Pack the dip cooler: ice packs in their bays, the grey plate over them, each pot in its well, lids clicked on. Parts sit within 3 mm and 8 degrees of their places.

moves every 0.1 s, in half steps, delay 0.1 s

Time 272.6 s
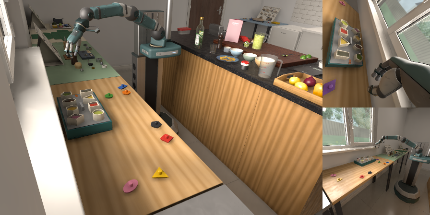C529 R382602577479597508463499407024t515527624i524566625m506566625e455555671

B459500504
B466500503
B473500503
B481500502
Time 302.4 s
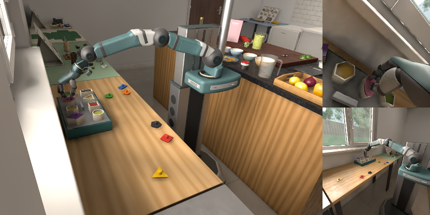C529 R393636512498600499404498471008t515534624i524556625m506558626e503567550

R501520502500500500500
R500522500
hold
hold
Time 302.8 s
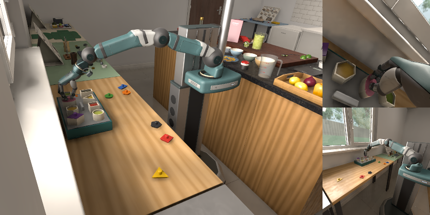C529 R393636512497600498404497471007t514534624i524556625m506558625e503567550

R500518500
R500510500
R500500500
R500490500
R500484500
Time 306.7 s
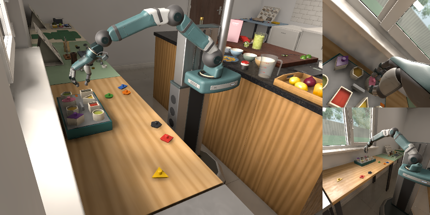C529 R414614509497600499406497466024t515527624i524566625m506566625e521537552

R592446485502492496500
R572456488500492497500
R551470491
R525486493
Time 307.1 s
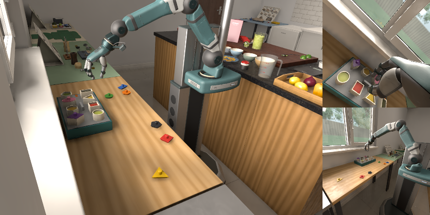C529 R433603506498600499408498460024t515527624i524566625m506566625e536525555

R508496497
R500500497502498499500
hold
R500500500
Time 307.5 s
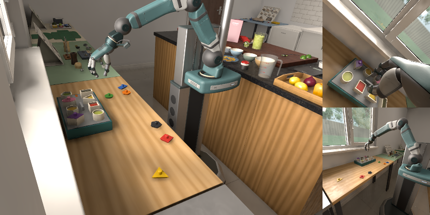C529 R436601505499600499409499459024t515527624i524566625m506566625e539523556

B501500499
B509500497
B523500493
B539500489
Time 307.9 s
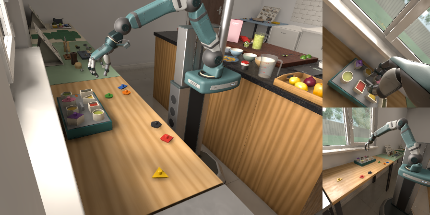C529 R436601505499600499409499459024t515527624i524566625m506566625e539523555

B550499486
B553499485
B549499487
B540500490
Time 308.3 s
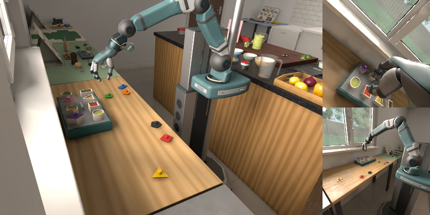C529 R443601492499600500407499463024t515527624i524566625m506566625e547523539

B526500493
hold
hold
hold
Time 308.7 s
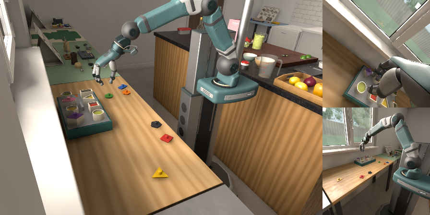C529 R446601485499600500406499465024t515527624i524566625m506566625e551523529

hold
hold
hold
R516510498500498500500
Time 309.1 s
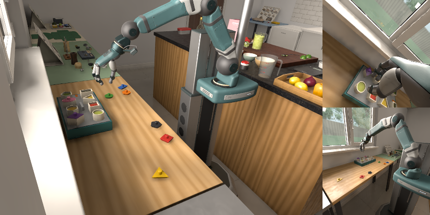C529 R446601485499600500406499465024t515527624i524566625m506566625e551523529

R536522491500496500500
R558536484500494500500
R573548480500492500500
R581554478500490500500
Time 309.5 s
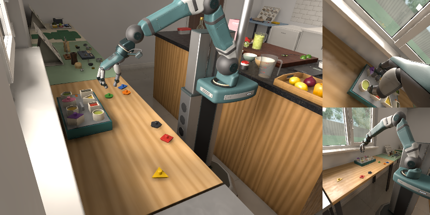C529 R453606483499600500407499462024t515527624i524566625m506566625e555521529

R586556477502488499500
R586556477502488499500
R586556475499488498500
R586556475500488497500
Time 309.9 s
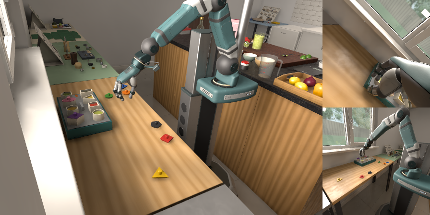C529 R470618479499600500411499454024t515527624i524566625m506566625e562518529

R586554475500486497500
R587556476500486500500
R587556476500486500500
R586556475500484497500
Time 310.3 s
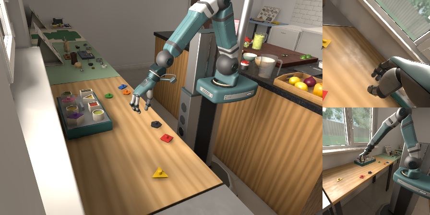C529 R489630474499600500416499446024t515527624i524566625m506566625e566517527

R588556473500484497500
R583558474500484500500
R577556476500484500500
R559546482500488500500
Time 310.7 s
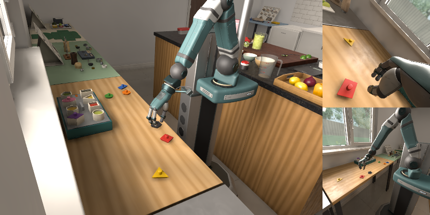C529 R506642469499600500423500436024t515527624i524566625m506566625e566518523

R537534489499492498500
R518518494
hold
hold
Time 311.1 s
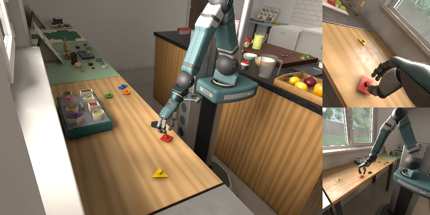C529 R515650467500600500427500432024t515527624i524566625m506566625e565520518

R500500497
hold
hold
hold
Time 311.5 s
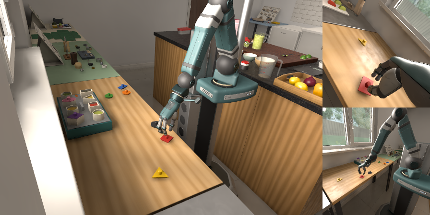C529 R515650466500600500427500432024t515527624i524566625m506566625e565520518

R502512499
R502526499t500505500i500495500m500496500
R502532499
R500528500t500505500i500495500m500496500
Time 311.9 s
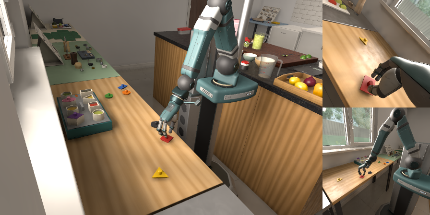C529 R515653466500600500427500432020t515530624i524564626m506565625e563521516

R501516502t500504500i500495500m500496500
Rt500504500i500495500m500496500
Rt500504500i500494500m500496500
R500500500t500499500m500495500
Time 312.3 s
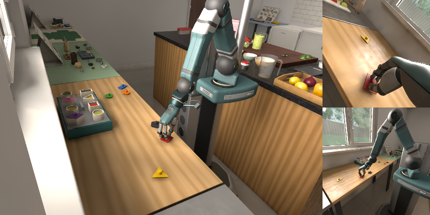C529 R516656466500600500427500432010t515534624i524558626m506560625e561523514

Rt500503499i499498499m500499499
Rt501508498i499498499m500499499
Rt501510497i499498499
R498498501i499496499m500497499
R494482502
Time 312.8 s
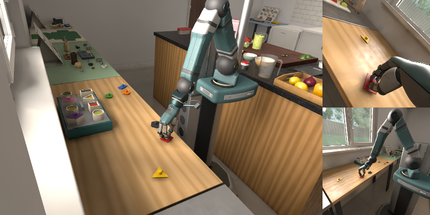C529 R516656466500600500427500432008t515535624i524557626m506559625e561523514

R486464505500502500500i499495498m500496498
R468444514500508500500
R450432520500512500500
R435428527500514500500
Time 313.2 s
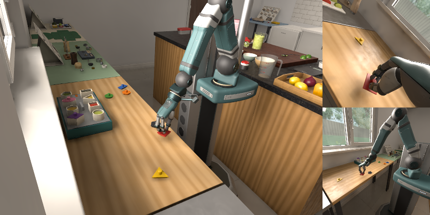C529 R511647468500600500424500435008t515535624i524557625m506559625e564520519

R430432531502516499500
R427434533500516500500
R426434531500516500500
R424434533500516500500
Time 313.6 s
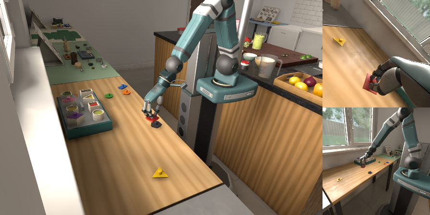C529 R496632474500600500417500444008t515535624i524557625m506559625e568516527

R425434534500514500500
R425434534501514502500
R425434534501514502500
R425434534500514500500
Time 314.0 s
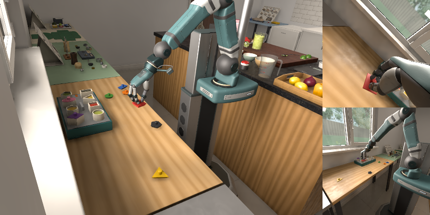C529 R481618481500600500412500453008t515535624i524557625m506559625e568515531

R425434534500512500500
R427436533501512502500
R433440531501510502500
R448454524500508500500
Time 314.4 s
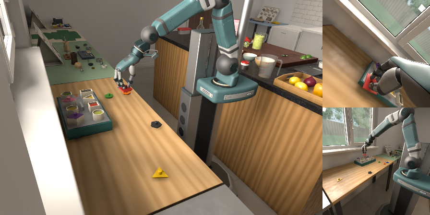C529 R465604487500600500408500462007t515535624i524557625m506559625e566516533

R465470517500506500500
R480484510
hold
hold
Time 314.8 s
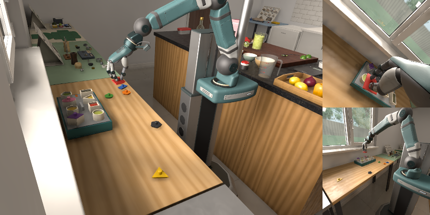C529 R459599490501600500406501465007t515535624i524557625m506559625e563517533

R501500502
B499500500
B490500503
B476500509
B463499516
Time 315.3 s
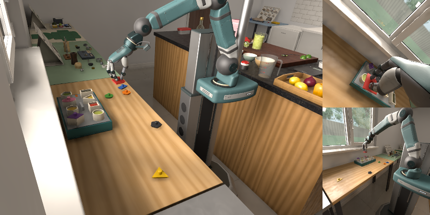C529 R459599491500600500406500465008t515535624i524557625m506559625e562517535

B460499518
B467499514
B482500507
hold
